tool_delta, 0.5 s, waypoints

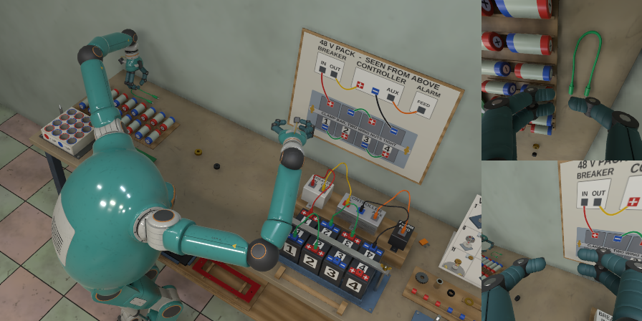R 238 1193 1304, 10 24 96, 99 1 -11, 42, tips 0 -30 130, 12 29 130, -12 29 131. L -378 1523 1858, 13 97 -20, 54 10 84, 17, tips 0 18 129, 12 -17 130, -12 -17 130. Base. Camera 1603, 4 73 68, 100 -5 0

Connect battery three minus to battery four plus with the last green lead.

R500500500t500500500i500500500m500500500 L500500500500500500501t500500500i500500500m500500500 B501506498
